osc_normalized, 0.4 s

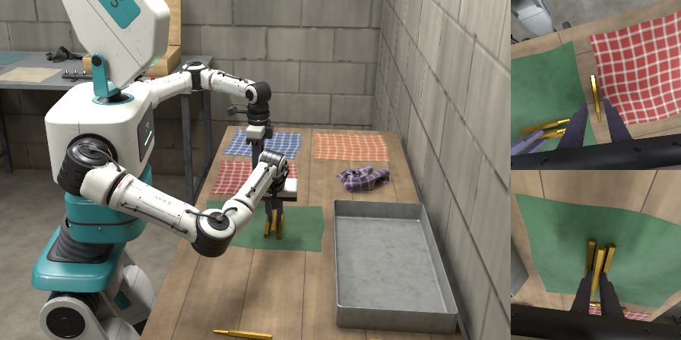R 475 104 36, 5 50 -87, -100 9 0, 15. L 427 283 92, 0 0 -100, 20 98 0, 34. Base. Camera 432 -1441 876, -1 91 -41, 100 1 0

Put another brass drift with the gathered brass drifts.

[0.001, 0.002, 0.001, 0.000, 0.000, 0.000, 0.53, 0.000, 0.000, 0.000, 0.000, 0.000, 0.000, 0.47, 0.000, 0.000, 0.000]
